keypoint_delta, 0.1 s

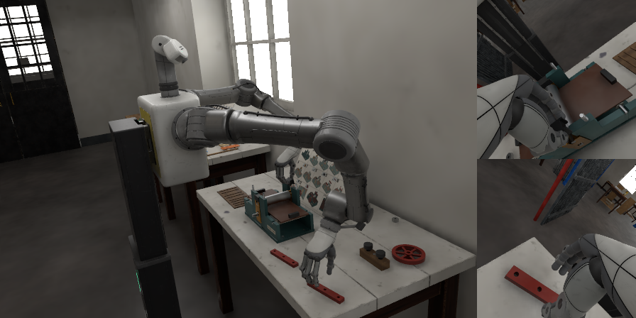R 185 738 1007, 0 100 0, -79 0 -61, 56, tips 13 14 134, 25 87 136, 7 87 135, -11 88 131. L 150 609 1537, 13 99 6, 91 -14 40, 16, tips 16 -33 134, 25 -65 135, 7 -65 135, -12 -64 131. Base. Camera 794, -3 31 95, 99 11 0

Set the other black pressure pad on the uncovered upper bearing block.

R500500500504500503496500497t500500500i500500500m500500500r500500500 L501502500485502492512497505t503471489i498516494m499509497r500504499 B500500500
